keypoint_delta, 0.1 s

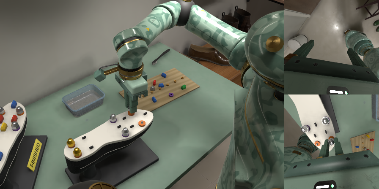R -21 592 627, 0 100 -1, -49 1 87, 18. L 42 487 -128, 0 100 0, 23 0 97, 110. Base. Camera 787, 1 66 75, 100 -2 0

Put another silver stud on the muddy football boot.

R500504500491501515507501485 B500500500
